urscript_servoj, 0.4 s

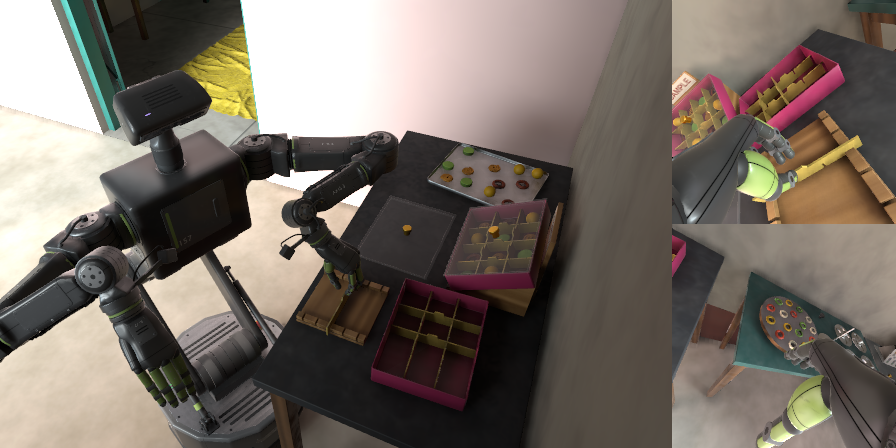R joints 98 63 -63 123 -100 98 -124, 424 -251 237, 0 0 -100, 100 0 0, 96, tips 15 -12 123, 21 106 124, 4 106 125, -13 107 122, -28 104 102. L joints 93 51 -93 140 52 -102 109, 397 193 77, 7 2 -100, -92 -40 -7, 14, tips 15 -32 124, 23 -61 126, 6 -62 126, -10 -40 66, -21 -39 59. Torso joints 327. Base. Camera 990 -346 1053, -54 48 -69, 67 74 -2
servoj([1.7171, 1.1037, -1.0991, 2.1391, -1.7435, 1.7026, -2.1687]) # right
rq_move(0) # right
set_thumb([0.015, -0.012, 0.123]) # right
set_index([0.021, 0.106, 0.124]) # right
set_middle([0.004, 0.106, 0.125]) # right
set_ring([-0.013, 0.107, 0.122]) # right
set_little([-0.028, 0.104, 0.102]) # right
servoj([1.6224, 0.8959, -1.6281, 2.4435, 0.9000, -1.7824, 1.8965]) # left
rq_move(218) # left
set_thumb([0.015, -0.032, 0.124]) # left
set_index([0.023, -0.061, 0.126]) # left
set_middle([0.006, -0.062, 0.126]) # left
set_ring([-0.010, -0.040, 0.066]) # left
set_little([-0.021, -0.039, 0.059]) # left
set_torso([0.327])
set_base([0.000, 0.000, 0.0000])

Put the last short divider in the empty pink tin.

servoj([1.7315, 1.0950, -1.0938, 2.1257, -1.7330, 1.7164, -2.1737]) # right
servoj([1.6519, 0.8930, -1.6645, 2.4444, 0.9056, -1.7645, 1.9109]) # left
rq_move(219) # left
set_torso([0.320])
